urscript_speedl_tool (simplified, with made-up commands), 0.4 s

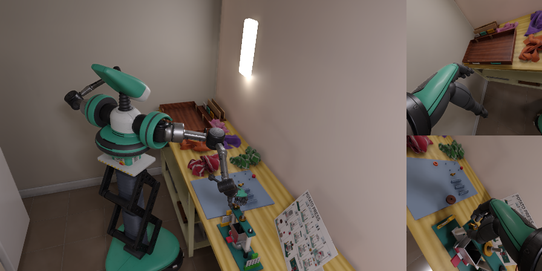R 194 1002 1006, 0 100 0, 68 0 73, 28, tips 15 25 124, 20 68 125, 4 69 125, -13 69 121, -28 71 109. L -469 794 1834, 0 100 0, -50 0 -87, 96, tips 15 12 123, 21 -106 124, 4 -106 125, -13 -107 122, -28 -104 102. Base. Camera 2044, 2 52 86, 100 -4 0

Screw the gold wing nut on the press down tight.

right: speedl(in_tool([-0.001, -0.001, 0.000, 0.00, 0.00, -0.15]), a=5)
right: rq_move(192)
right: set_thumb([0.000, 0.010, 0.000])
right: set_index([0.003, -0.007, 0.000])
right: set_middle([0.000, -0.005, 0.000])
right: set_ring([0.000, -0.006, 0.000])
right: set_little([0.002, -0.009, 0.000])
left: speedl(in_tool([0.000, 0.000, 0.000, 0.00, 0.00, 0.00]), a=5)
left: rq_move(0)
left: set_thumb([0.000, 0.000, 0.000])
left: set_index([0.000, 0.000, 0.000])
left: set_middle([0.000, 0.000, 0.000])
left: set_ring([0.000, 0.000, 0.000])
left: set_little([0.000, 0.000, 0.000])
set_base([0.000, 0.000, 0.000])
